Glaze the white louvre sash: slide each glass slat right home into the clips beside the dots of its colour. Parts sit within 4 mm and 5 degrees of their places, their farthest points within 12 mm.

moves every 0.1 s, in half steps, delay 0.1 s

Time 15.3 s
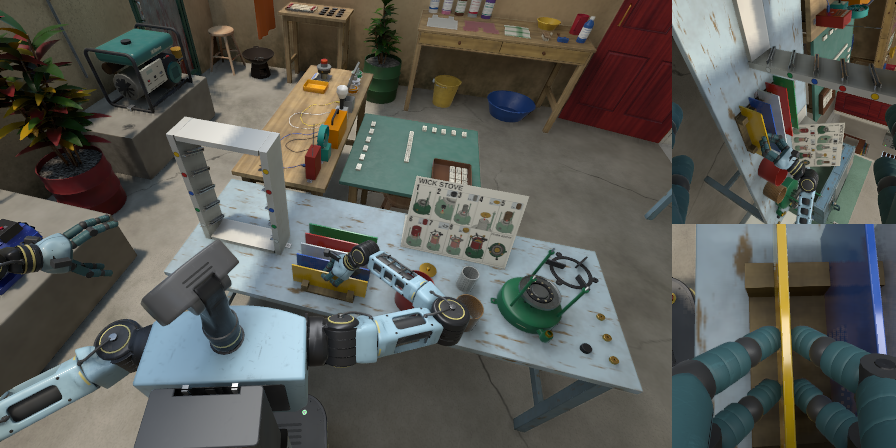C548 R506755414451585519528494596002t519492632i519510632m481510632r481491632e579699343 L369671376550555567526417549112t519566631i519434631m481434631r481566631e341689280

Rt500514493i500479489m500479489r500519490
Rt500521488i500468480m500469480r500529481
Rt500523486i500466477m500467477r500531478
R502496499m500467478
R502480499t500522487
R502462499
R499438498
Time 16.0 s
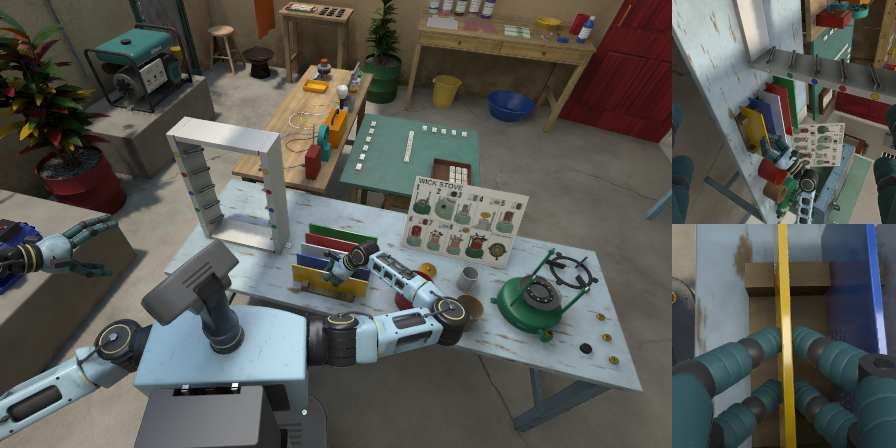C548 R506755415451585519528495596000t519494631i519509631m481508631r481493631e579699343 L369671376550555567526417549112t519566631i519434631m481434631r481566631e341689280

R496422499502500499500
R481400501506500498500
R465382504512500498500
R445372507521500494500
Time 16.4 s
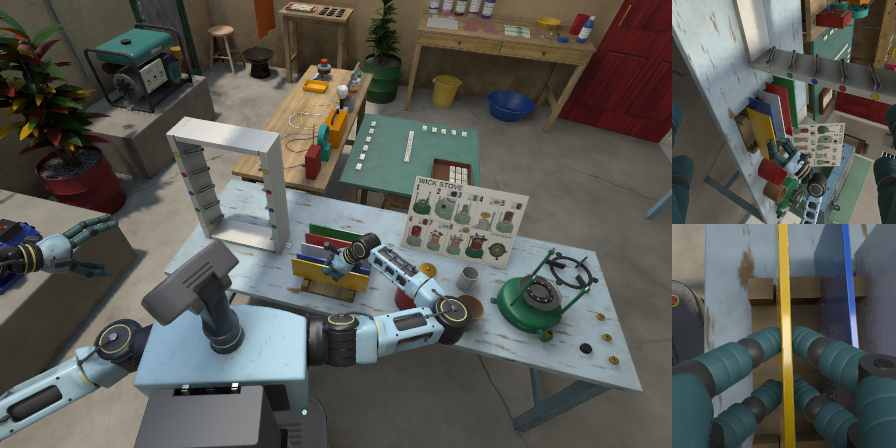C548 R506745415452585520528494596000t519494631i519509631m481508631r481493631e579697343 L369671376550555567526417549112t519566631i519434631m481434631r481566631e341689280

R428370512527500492500e483504557
R413372513533500492500
R404376516537500491500
R395382517539500490500
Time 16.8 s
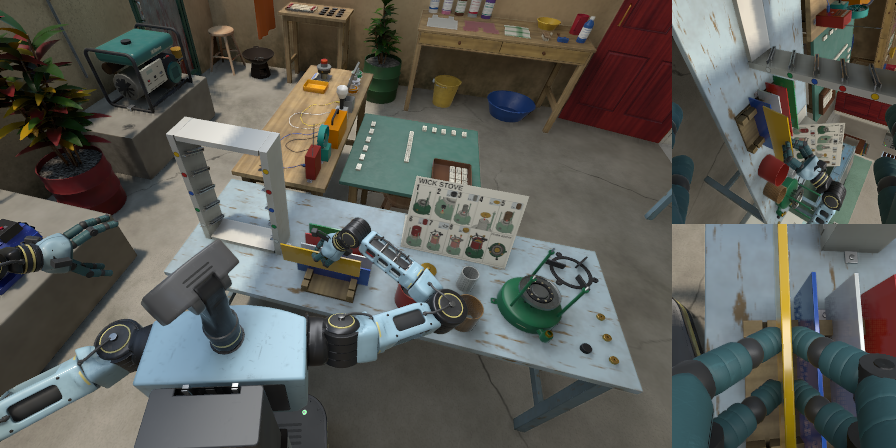C548 R497726417455584530528481594000t519494631i519509631m481508631r481493631e577697351 L369671376550555567526417549112t519566631i519434631m481434631r481566631e341689280

R390388519540500492500
R383392519540500492500
R379396519540500492500e402472621
R377400519542500491500e392456612
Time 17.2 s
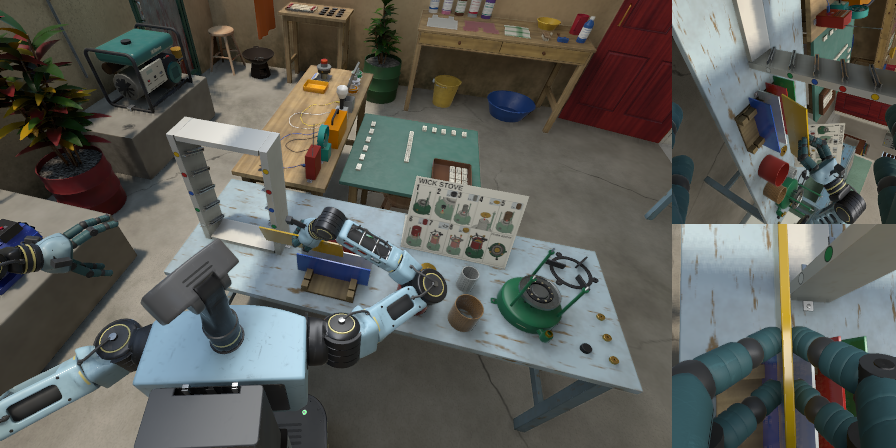C548 R480709420459579546526462589000t519494631i519509631m481508631r481493631e567698368 L369671376550555567526417549112t519566631i519434631m481434631r481566631e341689280

R375404520542500491500
R375406520542500491500
R373408521542500491500
R373410521541500489500
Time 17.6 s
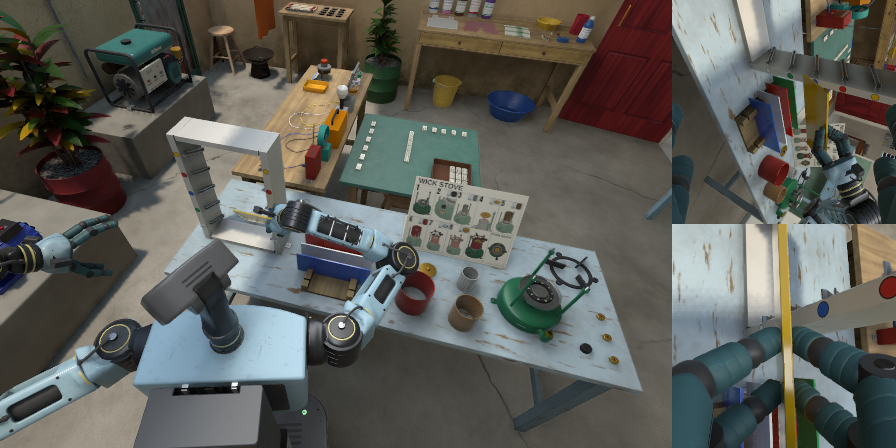C548 R462695424463570561524443579000t519494631i519509631m481508631r481493631e550691385 L369671376550555567526417549112t519566631i519434631m481434631r481566631e341689280

R373410521541498489500
R373410521541498489500
R375410520543498491500e378428515
R376410522543500491500e382428503
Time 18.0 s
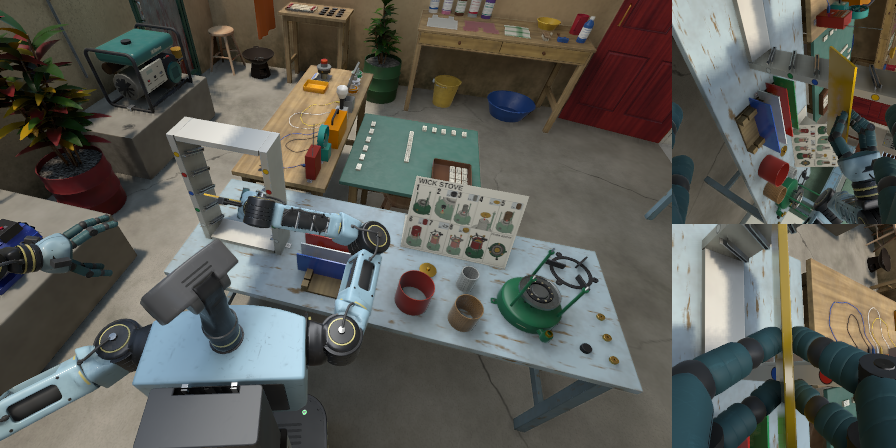C548 R442681428466558574520427566000t519494631i519509631m481508631r481493631e530681393 L369671376550555567526417549112t519566631i519434631m481434631r481566631e341689280

R379410523543500491500e382430492
R382412522542500491500e388438484
R390416521537498491500e394446477
R411430518531498493500
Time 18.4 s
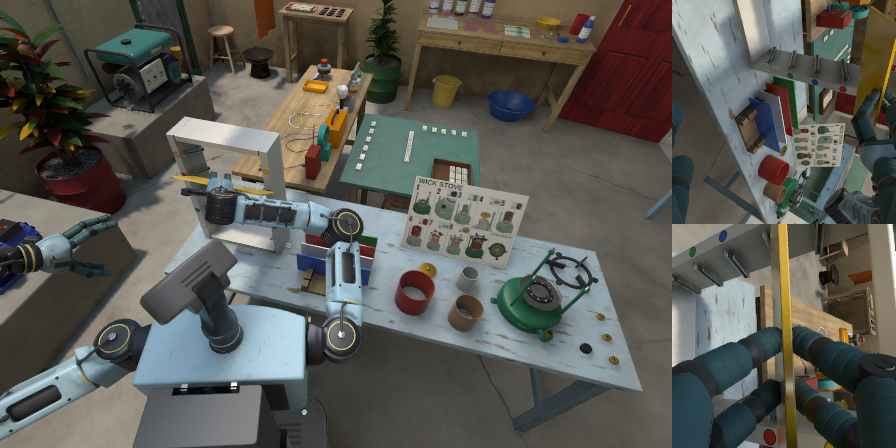C548 R423667432469542585516414549000t519494631i519509631m481508631r481493631e512670393 L369671376550555567526417549112t519566631i519434631m481434631r481566631e341689280

R435444513526498495500
R462464507
hold
Rt500521488m500468478
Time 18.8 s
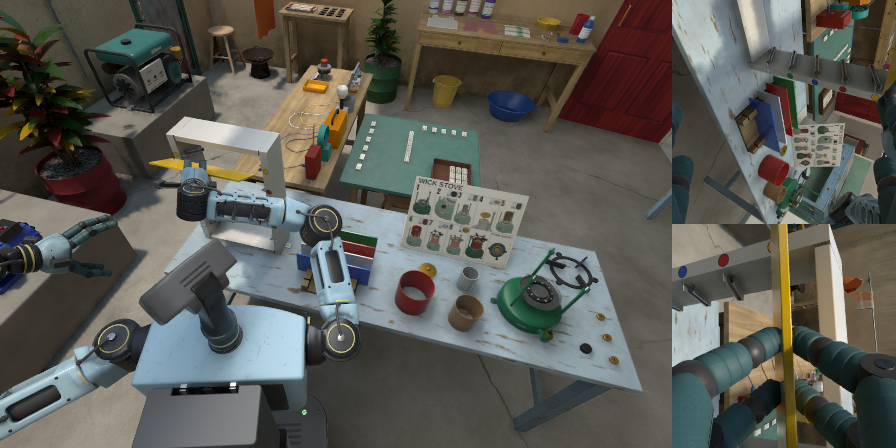C548 R410658434470531590513408536000t519494631i519509631m481508631r481493631e500664389 L368671376550555567526417549112t519566631i519434631m481434631r481566631e341689280

hold
R502498499502500499500
hold
hold
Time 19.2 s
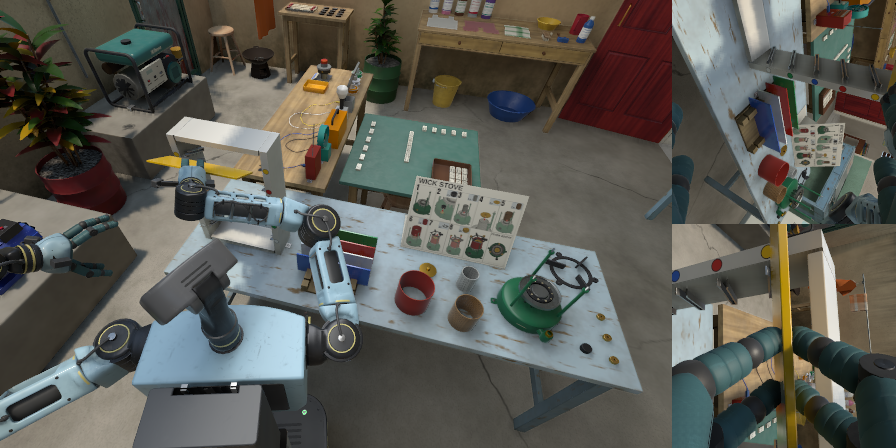C548 R409657435470530591513407535000t519494631i519509631m481508631r481493631e499664389 L369671376550555567526417549112t519566631i519434631m481434631r481566631e341689280

R510504511504496501500
R518510527507494502500
R527520544510492503500
R528524554510492503500
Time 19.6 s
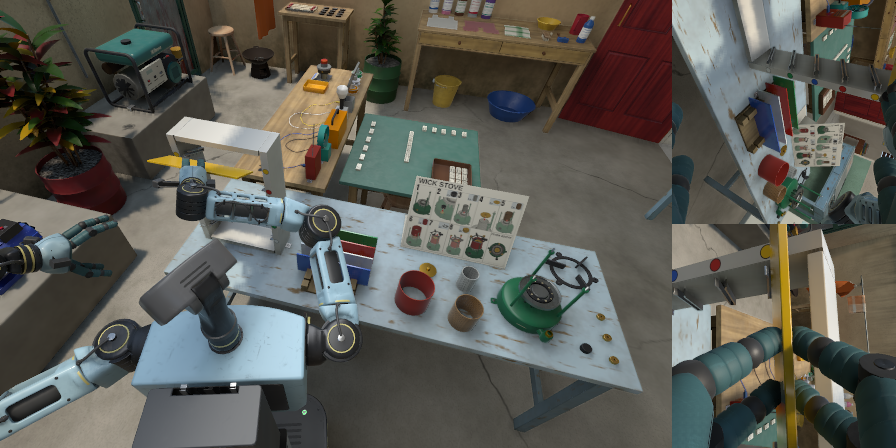C548 R410658436469529591512407534000t519494631i519509631m481508631r481493631e500665390 L368671376550555567526417549112t519566631i519434631m481434631r481566631e341689280

R524526549508494504500
R520524542504498505500
R517522530
R517520524501502504500e517512505
